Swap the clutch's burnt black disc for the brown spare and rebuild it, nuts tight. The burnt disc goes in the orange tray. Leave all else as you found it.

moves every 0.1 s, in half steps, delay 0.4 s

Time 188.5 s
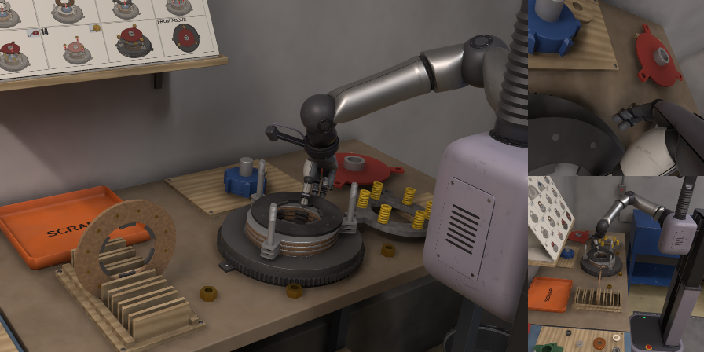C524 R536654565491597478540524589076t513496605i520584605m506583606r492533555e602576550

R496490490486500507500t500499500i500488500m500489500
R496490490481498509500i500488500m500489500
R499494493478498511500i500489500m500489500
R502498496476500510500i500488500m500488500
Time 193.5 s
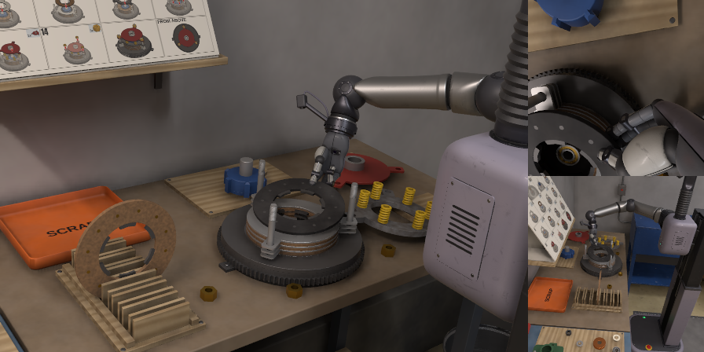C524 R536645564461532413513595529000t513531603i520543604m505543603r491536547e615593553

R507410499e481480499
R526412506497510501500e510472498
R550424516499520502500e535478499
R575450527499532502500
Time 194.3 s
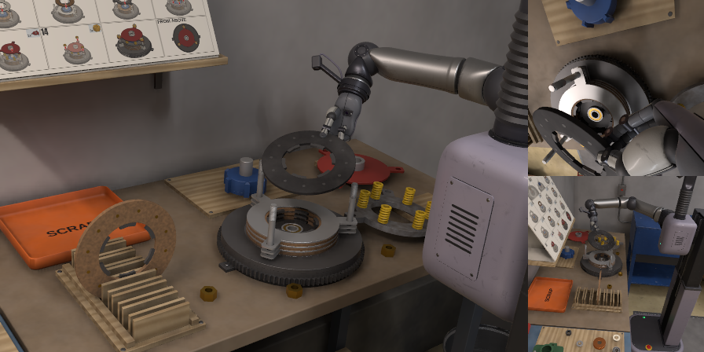C524 R542620568451515414507599513000t512529604i519540604m505542603r491536547e624588552

R567500521497528501500i494481488m498481486
R539500510497518501500
R518500503
hold
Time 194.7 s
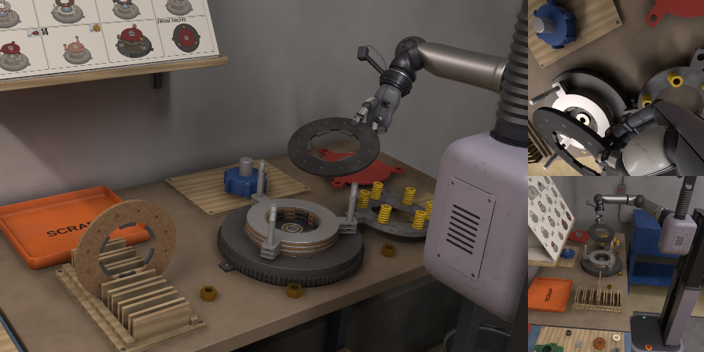C524 R557619575433515428510599511000t512529604i519540604m505542603r491536547e642588547

hold
hold
R500498494
hold
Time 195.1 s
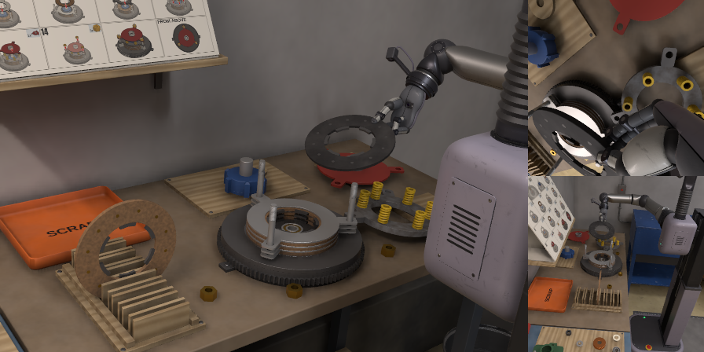C524 R564619578425514435511599509000t512529604i519540604m505542603r491536547e647589545

hold
R499496491
hold
R500498494
Rt508546463i494482489m498481487
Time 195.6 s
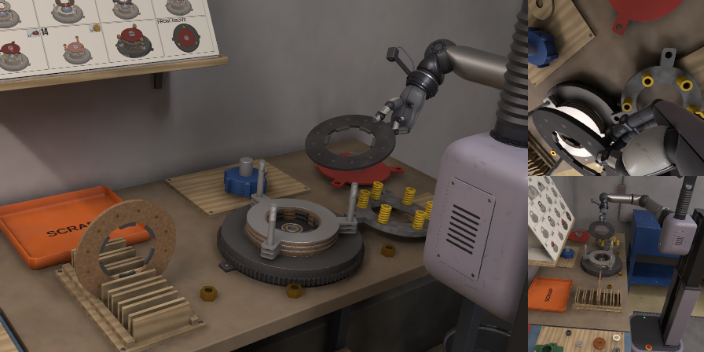C524 R564619578425514435511599509000t512529604i519540604m505542603r491536547e647589545

hold
hold
B500503500
B502511500
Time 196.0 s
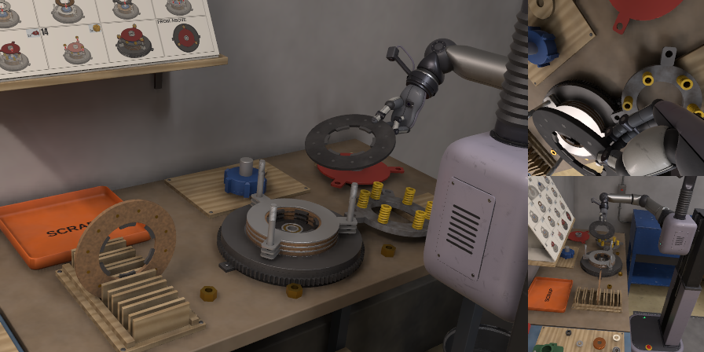C524 R564618578425514435511599509000t512529604i520540604m505542603r491536547e647588545

B504522500
B506533500
B508543500
B510551500
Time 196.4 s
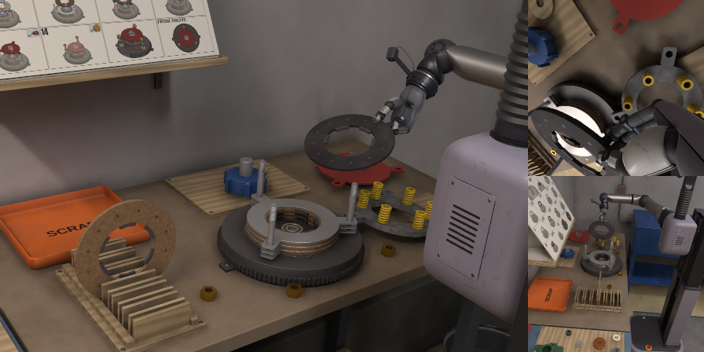C524 R563619577425514435510599509000t512529604i520540604m505542603r491536547e646588544

B511557500
B511562500
B512564500
B512564500
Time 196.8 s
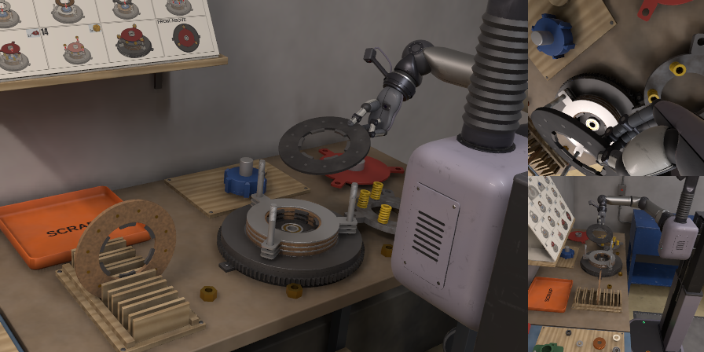C524 R546619569425514435511599509000t512529604i520541604m505542603r491536547e629588536

B511561500
B510557500
B510551501
B508543501
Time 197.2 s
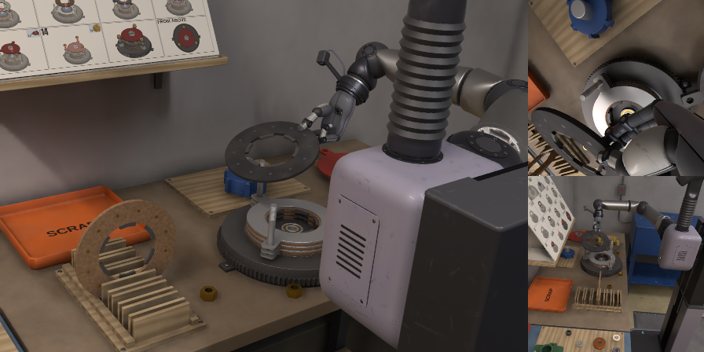C524 R520618556425514435511599509000t512529604i520541604m505542603r491536547e604588524

B506533500
B504522500
B502510500
hold
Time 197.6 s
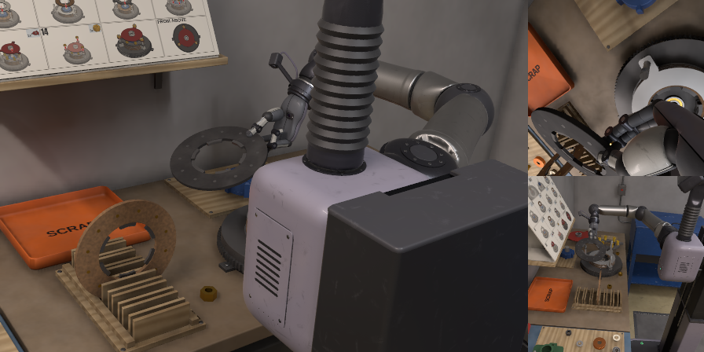C524 R499619546426514435511599509000t512529604i520541604m505542603r491536547e583589514

hold
Rt510546462i494482489
hold
hold
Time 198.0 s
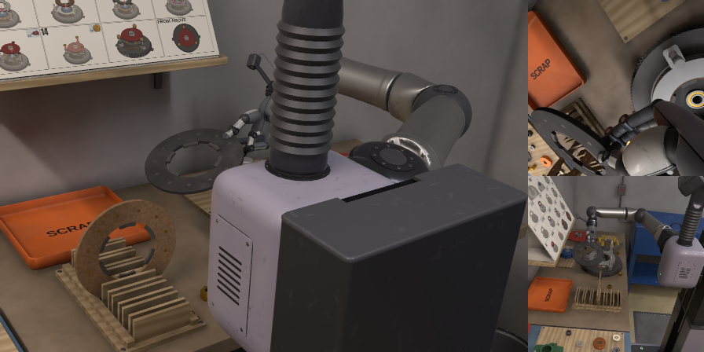C524 R494619544426514435511599509000t512529604i520541604m505542603r491536547e578589511

hold
hold
R486508503500506500500
R466518510500514500500
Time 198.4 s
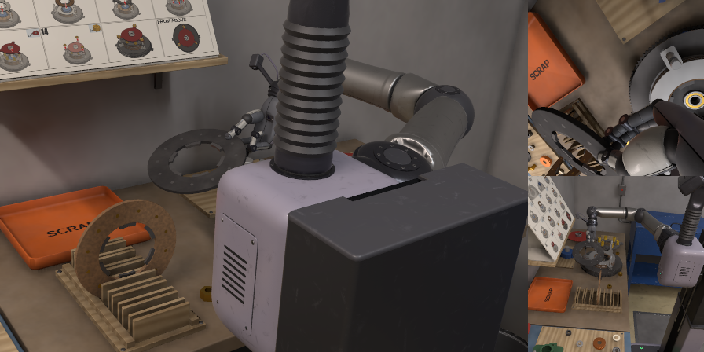C524 R494619544426514435511599509000t512529604i520541604m505542603r491536547e578588511

R441532521500524500500
R425540529500530500500
R414548536501536498500
R406552534501540498500
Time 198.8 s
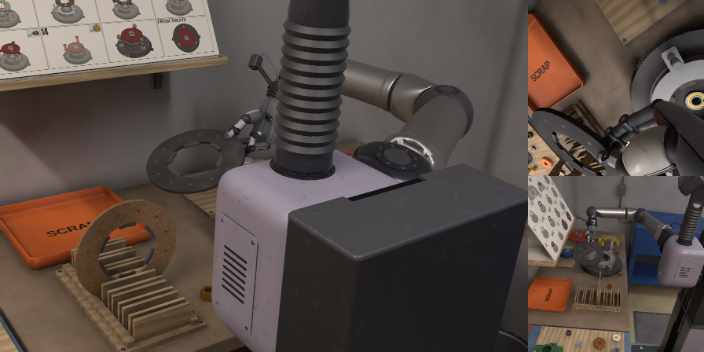C524 R492620545424514437511599509000t512529604i520541604m505542603r491536547e577588512

R400552528502540496500t509544464i494480488m498478484
R396550515502538496500e417516522
R399544499502534494500e419512518
R400538485502532494500i494479487e420508515
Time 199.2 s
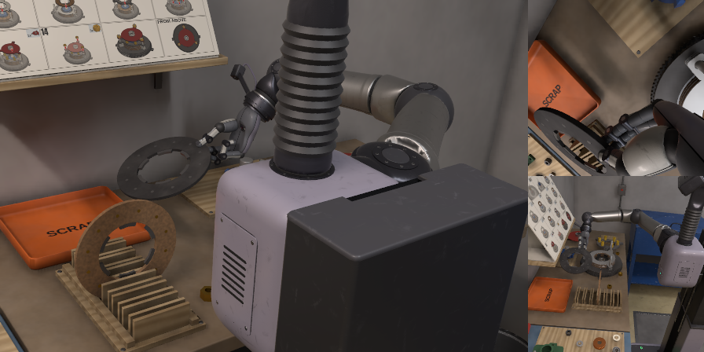C524 R477628552413516453514599507000t512531603i520543605m505544605r491536547e569589515

R404534471503528493500e417498511
R406530461503524493500e414494508
R410526456504522491500e412492504
R414524456503520493500e409494501
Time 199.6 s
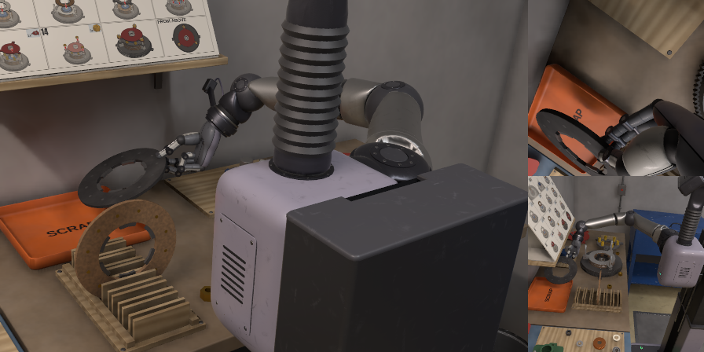C524 R459636554406520472519598504000t512531603i520543605m505544605r491536547e558590518

R435530464501514492500e416500498
R456536475501510492500e430512497
R482540486504506486500e445518497
R499544491504502480500e448516496
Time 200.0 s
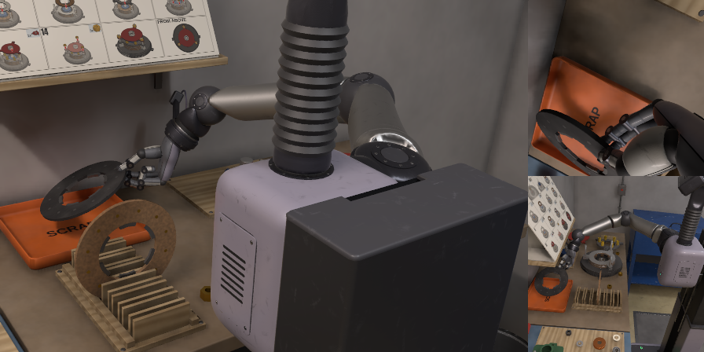C524 R443642549404526486525597503000t512531603i520543605m505544605r491536547e546587519

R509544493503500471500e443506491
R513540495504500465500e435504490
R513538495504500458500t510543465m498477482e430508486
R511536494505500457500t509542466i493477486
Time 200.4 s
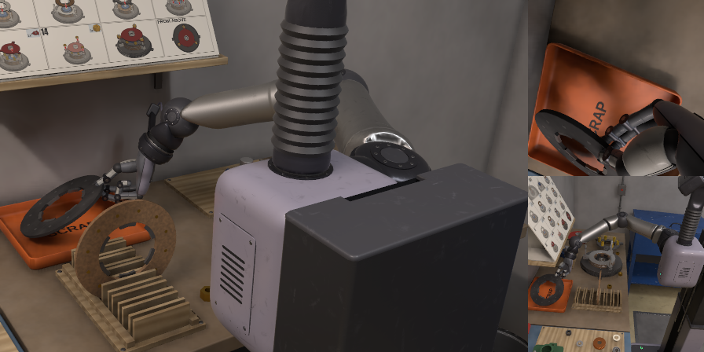C524 R438649547406534490534594503000t512531603i520543605m505544605r491536547e537587518

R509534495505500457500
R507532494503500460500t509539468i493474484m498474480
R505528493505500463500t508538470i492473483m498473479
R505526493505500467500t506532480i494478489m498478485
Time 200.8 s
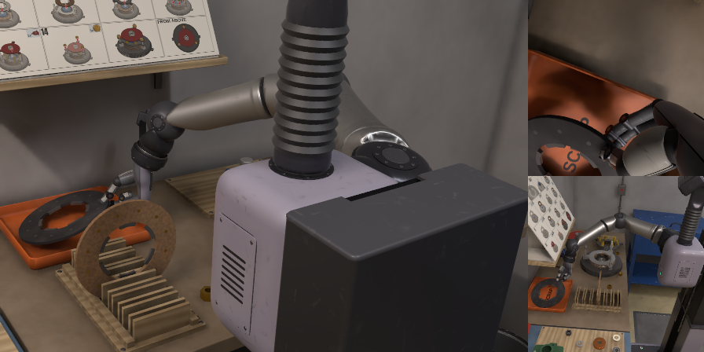C524 R440657547417554491554584505000t512534601i520545606m505545605r491536547e529585516

R502520494506500476500t502511496i498491497m499491496
Rt500498500i500499499m500500499
Rt500497501i500499499m500501499
R502500494502500496500t500496500i499499498m500501498
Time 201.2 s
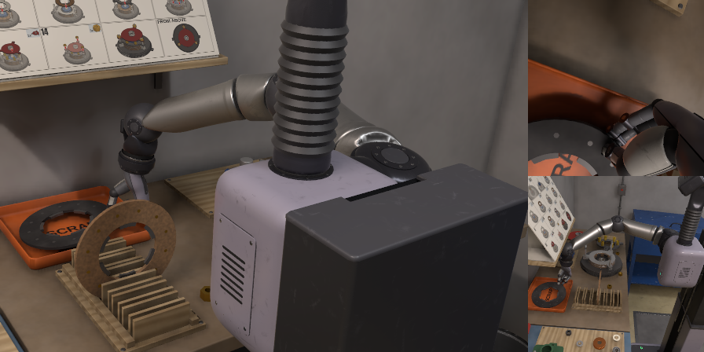C524 R441663547432573492572569507000t512537600i521549607m505547607r491536547e518586513

R502498494502500496500t500495500i499501499m500503498
R505498493500500494500t501487502i499508498m500510498r500499504
R507496494501500492500t501484504i499509499m500511499
R509496495502500490500t501490503i499506499m500510499r501499504
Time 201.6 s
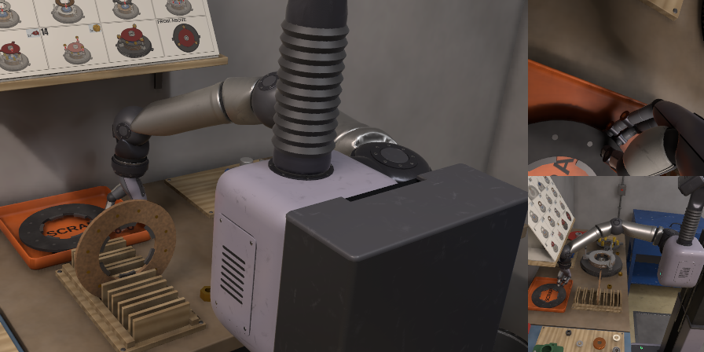C524 R441664547435575493575566508004t512534601i521551606m505550607r491536547e515587512

R509498495502500490500t500498501i500501500m500508500r501499504
R507498494502500490500r500499504
R507494494502500490500t500502500m501505501r500499503
R507492494501500492500i500499501m501503502r500500502
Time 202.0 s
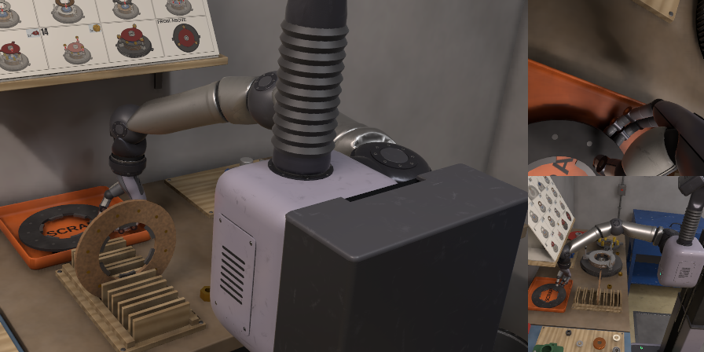C524 R441663546438578493578562508026t513519604i520559605m505557604r491535551e513587511

R506492496
Rm500496500
Rm499495500
hold
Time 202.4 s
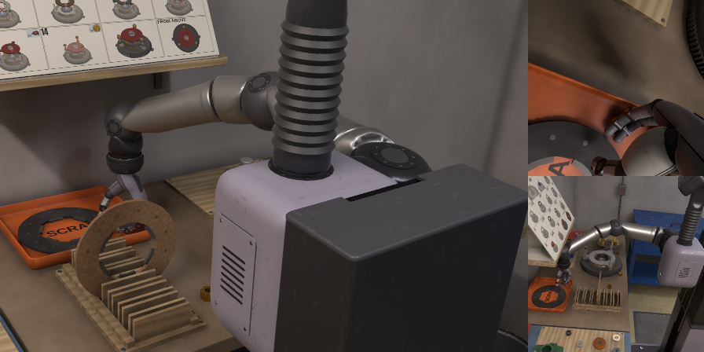C524 R442663546443582494581558508027t513521604i520558605m506563605r492534555e511587509

Rm500498500
hold
hold
R504500495
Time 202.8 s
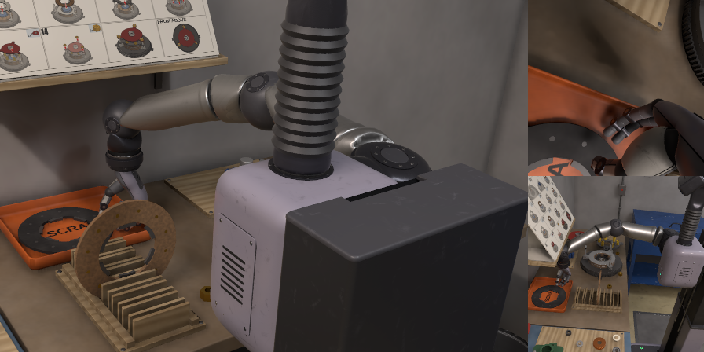C524 R442662547443582494582557508024t513521604i520558606m505559605r492534555e511587509

hold
hold
R504500495
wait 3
R520484498500500506500
R536468497500498511500
R557458493502486510500
R570460483503472503500e571466523
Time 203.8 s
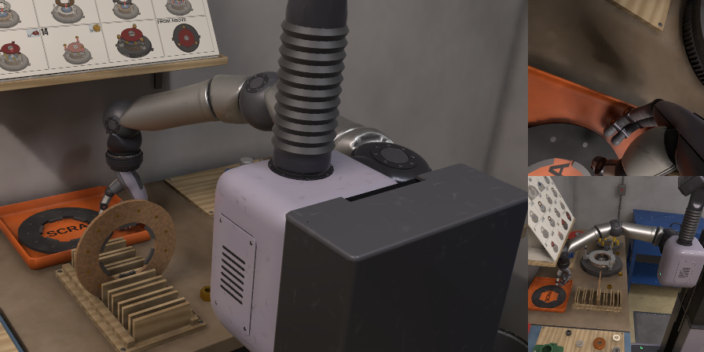C524 R442662547443582494582557508024t513521604i520558606m506558605r492534555e511587509

R579468472505458493500e564470518
R580476464509448484500e556472510
R581480460510442480500
R580480458511438479500
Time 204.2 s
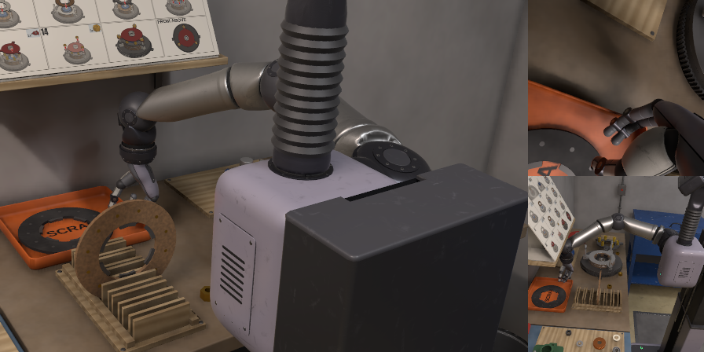C524 R450657546440579490578561514024t513521604i520558606m506558605r492534555e522579513

R573478455513438479500
R563472453515438480500
R547462448518440482500e526466489
R536452445520440484500e523466486
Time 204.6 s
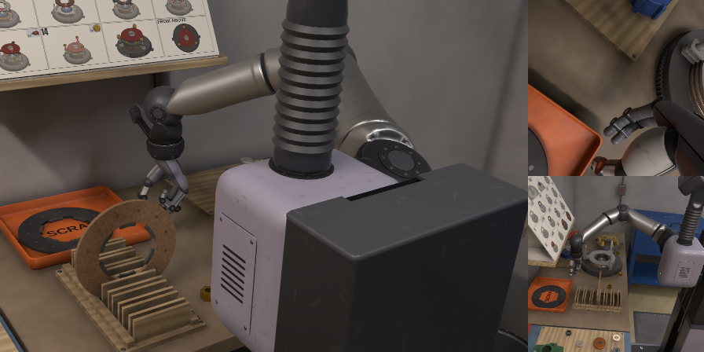C524 R466652539456586475572550547024t513521604i520558606m506558605r492534555e534572515

R520442441522440488500e517462481
R510434439524440488500e511458479
R503430436525440491500
R499428435525440491500
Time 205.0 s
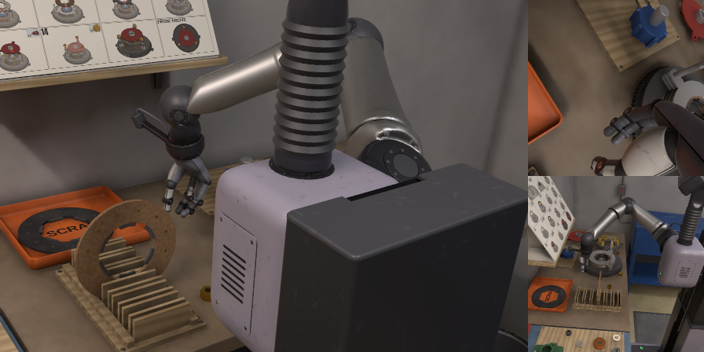C524 R475645531475593472554537576024t513521604i520558606m506558605r492534555e542564512

R496428436525440491500
R495426435525440491500
R493428434525440493500e511468474
R492432432524440495500e512474477
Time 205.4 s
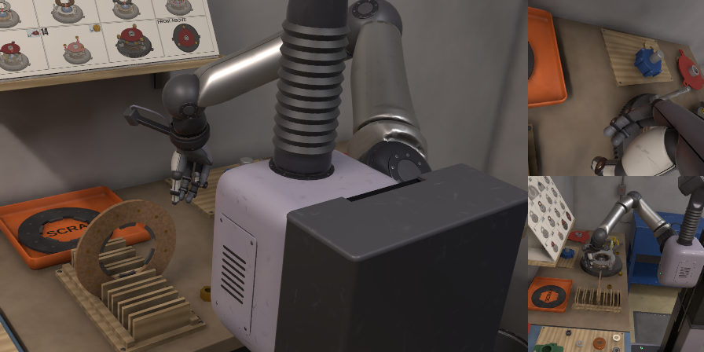C524 R476635522487597479528524593024t513521604i520558606m506558605r492534555e546555507

R482442430521438496500e504480480
R466454425519438497500e487482484
R443476422512438496500e461488490
R426492422507440499500e442496498
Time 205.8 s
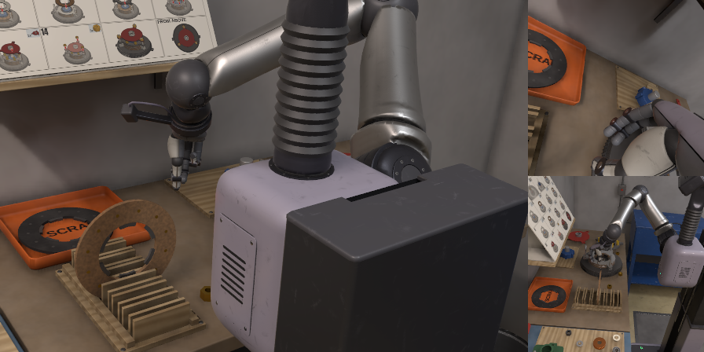C524 R475622512497600491493508599024t513521604i520558606m506558605r492534555e550547502

R427506431503448499500e438504503
R439508442500460500500
R463508463500476500500
hold
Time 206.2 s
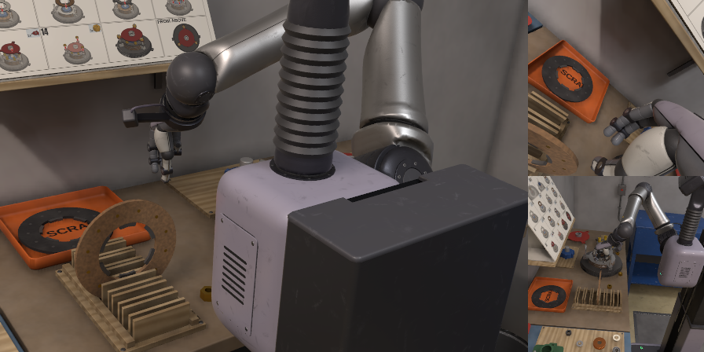C524 R467616499500600500457500590024t513521604i520558606m506558605r492534555e546544498

R497502492499496502500
hold
hold
R501520498500502500500
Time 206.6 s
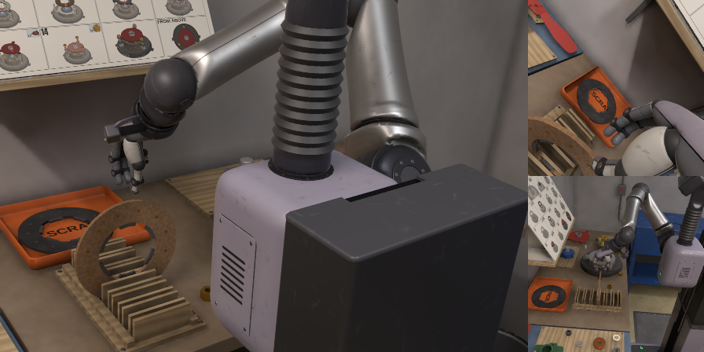C524 R459617492501600501441500581024t513521604i520558606m506558605r492534555e540544498

R499536497
R499546497
R499544497
R501530498
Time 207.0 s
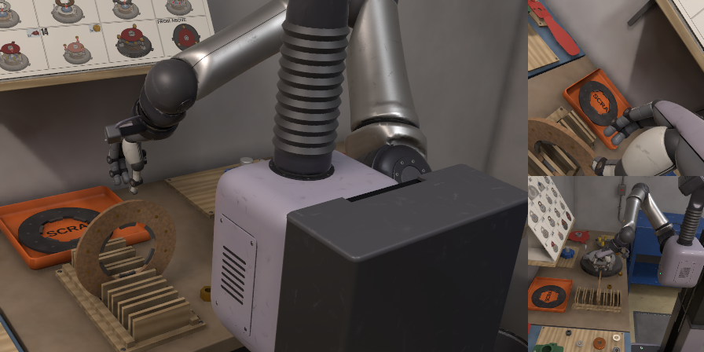C524 R459619492500600500441500581024t513521604i520558606m506558605r492534555e540544498

R502516496
hold
Rt500503500i500494499m500496500
Ri500493499m500495500
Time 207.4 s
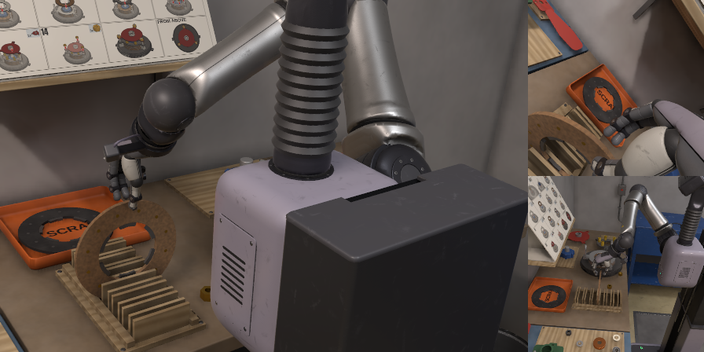C524 R459625493500600500441500581024t513521604i520558606m506558605r492534555e536545499

Rt500503501i500494500m500495500
Rt500503500i500496500m500495500
Rt500504500i500495500m500495500
Rt500505500i500495500m500495500
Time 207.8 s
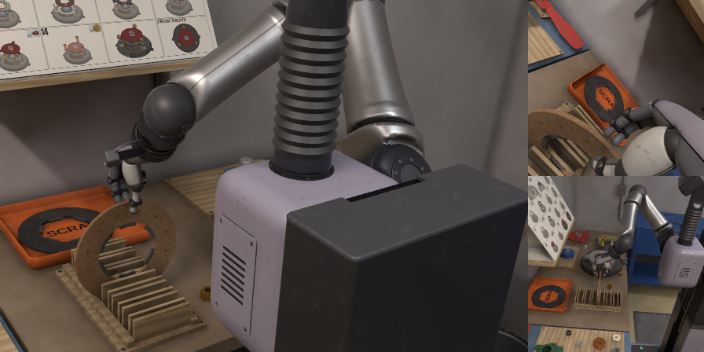C524 R459626493500600500441500581018t513523604i520553605m506555605r492534555e536545499

Ri500495500m500495500
Rt500505500i499495500m500495500
Rt500505500i499495500m500494500
Rt501511496i498495497m499495497
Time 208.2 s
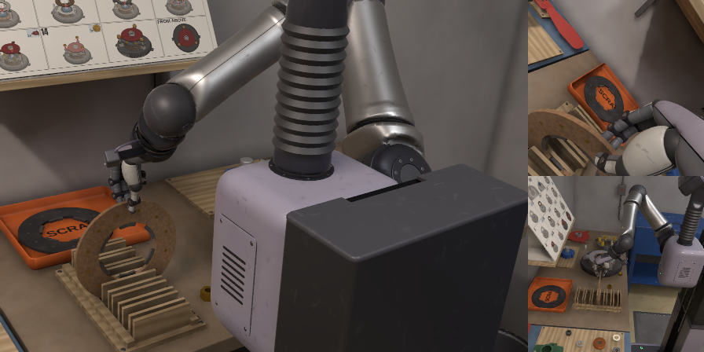C524 R459626493500600500441500581008t513527604i520548605m506549605r492534555e536545499

Rt504531484i496485492m498487491r500500498
Rt508544466i494477485m498479483
Rt509545462i493475483m497477482r500500498
Rt508545462i492473483m496476482r500500498
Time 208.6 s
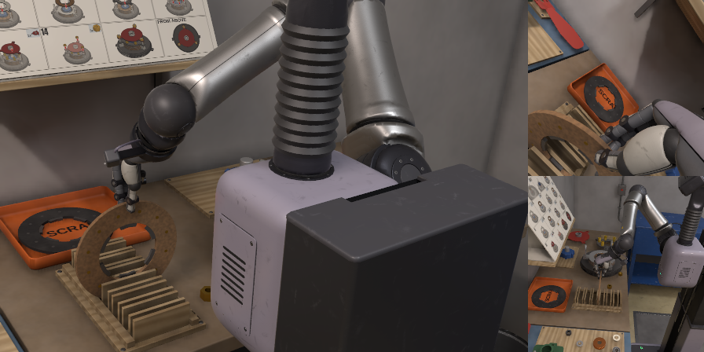C524 R459625493500600500441500581002t513529605i520544606m506544606r492534555e536545499

Rt508545463m497476482r500500498
Rr500500498
Rr500500498
hold
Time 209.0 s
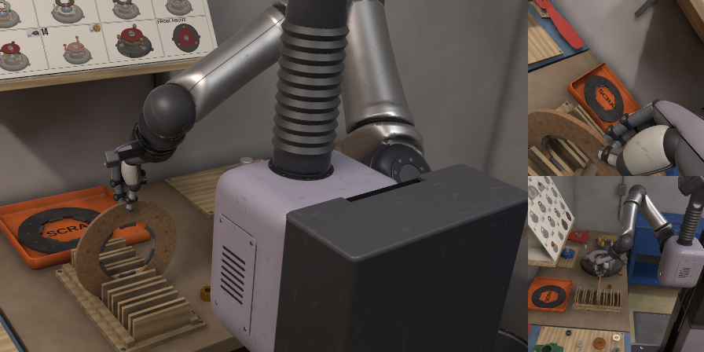C524 R459626493500600500441500581000t513532604i520544605m505544605r492534552e536546499

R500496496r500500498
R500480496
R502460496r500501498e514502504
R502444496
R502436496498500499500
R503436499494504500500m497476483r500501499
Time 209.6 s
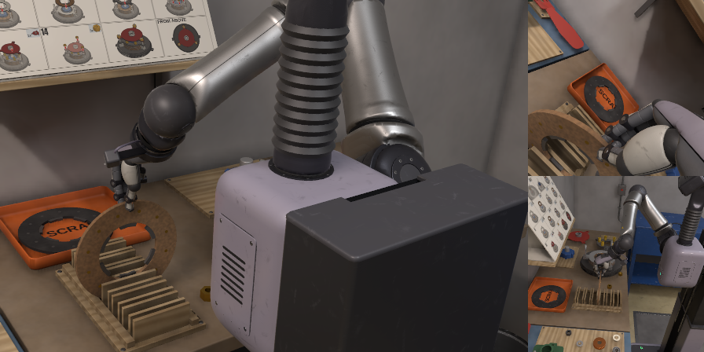C524 R459625493500600500441500581000t513532604i520544605m505544605r492534549e536545499

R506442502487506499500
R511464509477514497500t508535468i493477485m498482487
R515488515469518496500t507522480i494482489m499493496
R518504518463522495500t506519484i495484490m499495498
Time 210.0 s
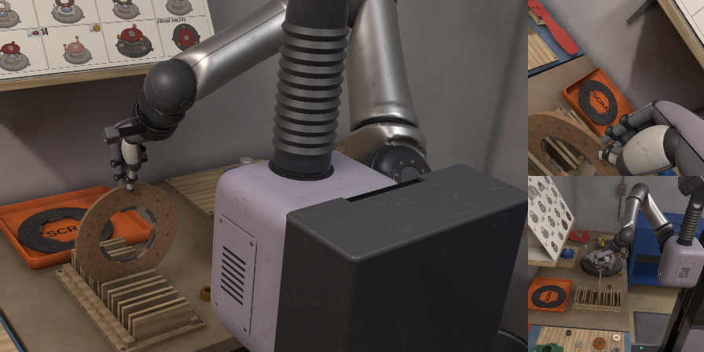C524 R459614493500600499442501581000t513542600i519540604m505538601r492535548e541543497

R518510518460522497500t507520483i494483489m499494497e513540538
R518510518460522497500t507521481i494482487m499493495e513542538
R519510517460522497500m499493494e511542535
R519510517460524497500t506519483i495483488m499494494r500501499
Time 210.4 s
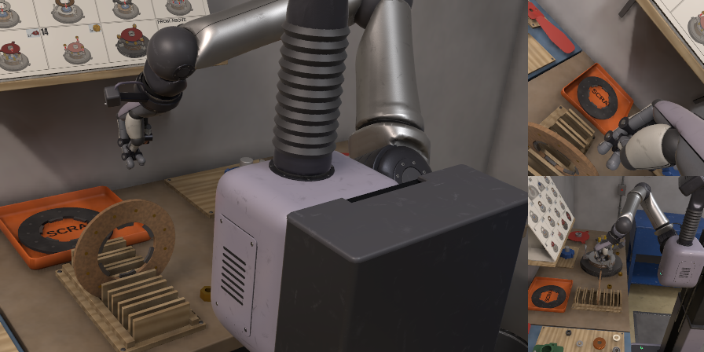C524 R461610495501598483450515585000t513554593i518535602m504528596r492536547e546545500

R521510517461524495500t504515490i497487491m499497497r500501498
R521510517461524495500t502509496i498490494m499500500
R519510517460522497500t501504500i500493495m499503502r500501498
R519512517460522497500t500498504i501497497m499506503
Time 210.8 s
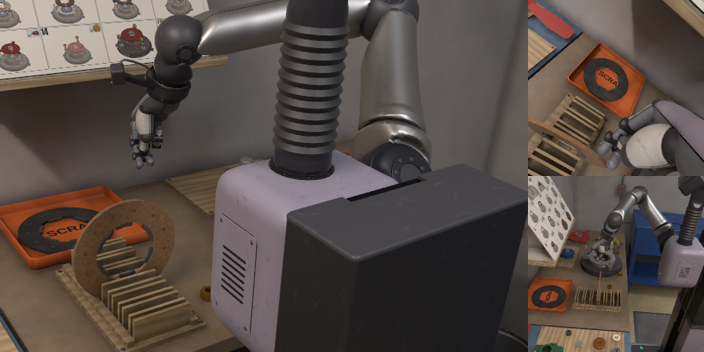C524 R464611498499591459462537585000t513555594i518534602m504527596r492536547e550551505

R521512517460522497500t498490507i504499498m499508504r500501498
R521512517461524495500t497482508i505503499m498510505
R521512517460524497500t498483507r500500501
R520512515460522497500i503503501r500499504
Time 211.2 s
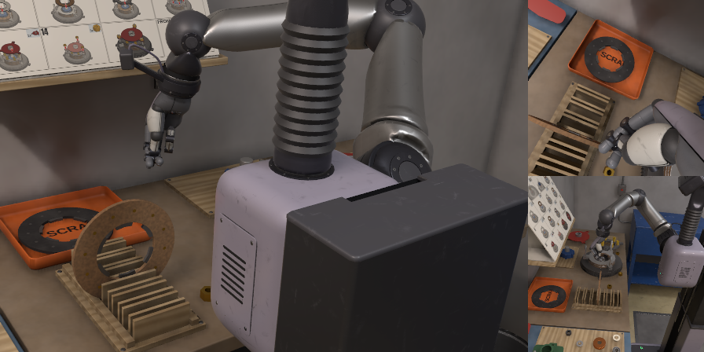C524 R468613500494579439475558578000t512556596i518537602m504530597r492537545e554557508

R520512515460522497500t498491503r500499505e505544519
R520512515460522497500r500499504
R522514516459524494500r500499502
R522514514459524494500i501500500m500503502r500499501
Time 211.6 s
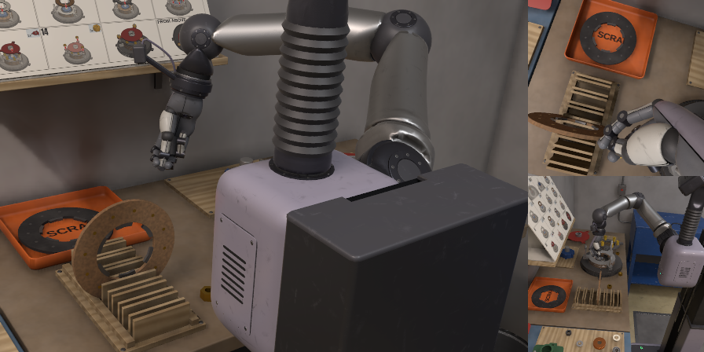C524 R471614503486563423487576564000t512545602i521539601m503537601r492536546e558562511

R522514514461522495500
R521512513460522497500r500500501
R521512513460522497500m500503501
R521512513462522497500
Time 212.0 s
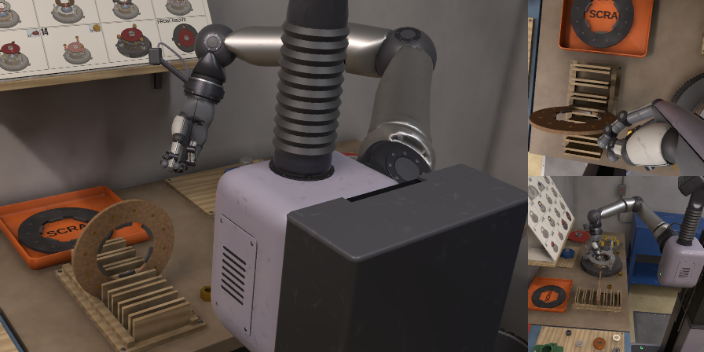C524 R474615506476543413497589545000t512545602i522540601m503537601r492535550e561569513

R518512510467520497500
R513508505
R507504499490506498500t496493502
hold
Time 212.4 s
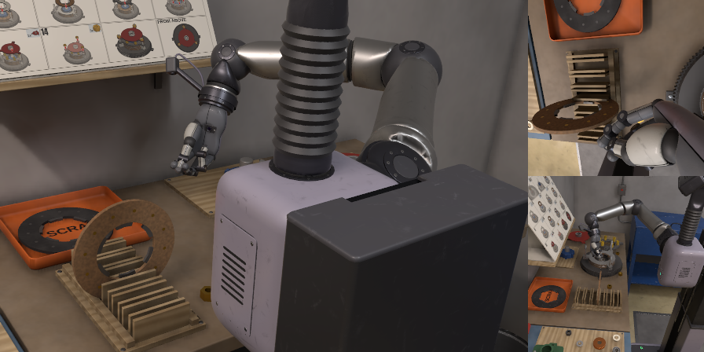C524 R477617509464522409504597522000t513545602i522540601m504538601r492535551e565574514

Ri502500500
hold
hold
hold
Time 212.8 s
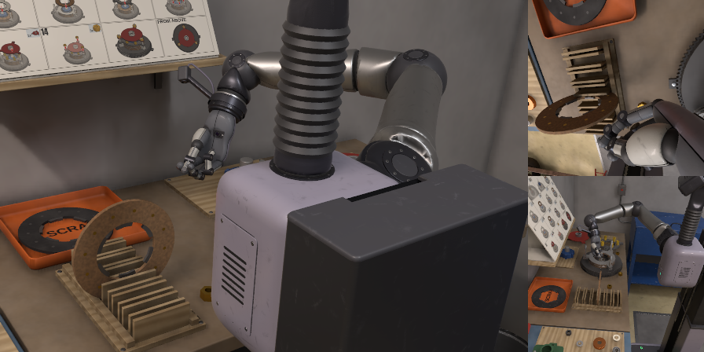C524 R478617510459514410506599512000t513545602i522540601m504538600r492535551e566576514

hold
hold
Rm500502501
hold
Rt496492502
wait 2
R494498489514492502500t495491503i502498499m500504502
R485494483529484503500t495485504i504506501m500510503r500499502
R477490477542476504500t495479505i504515502m500518503r500499504
R474488474546474504500t495476505i503518501m499520503r500499504e458472502
R474488474548472505500i500513501
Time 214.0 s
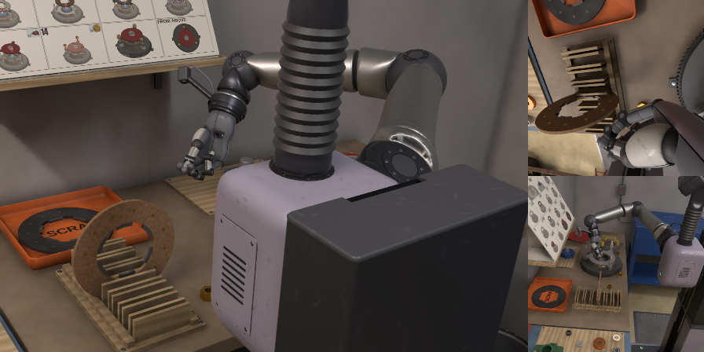C524 R478617510460515410506599514000t513544602i522540601m504537600r492535551e566576514

R474490474550472505500i498506501m501505501
R474490474550472505500t501498499
R475490472550472505500t502500499i498500501
R475490472550472505500t502500499i498500501m501500501
